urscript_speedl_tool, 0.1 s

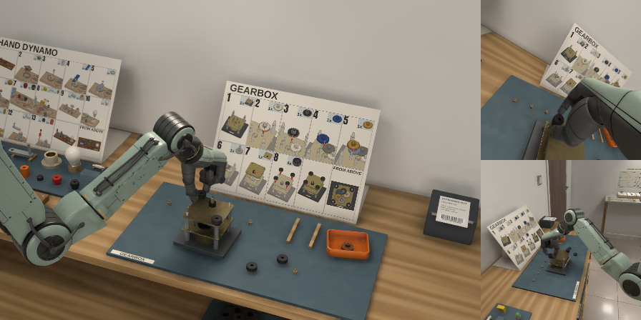R -54 965 1398, 1 100 1, 56 -1 83, 15, tips 19 32 148, 21 80 150, 9 52 82, -13 50 73. Camera 1944, 2 53 85, 100 -4 0

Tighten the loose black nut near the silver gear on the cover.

speedl(in_tool([0.004, 0.007, -0.006, -0.01, 0.02, -1.35]), a=5)
rq_move(221)
set_thumb([0.000, 0.000, 0.000])
set_index([-0.010, 0.003, 0.000])
set_middle([-0.010, -0.004, 0.017])
set_ring([0.000, 0.000, 0.017])
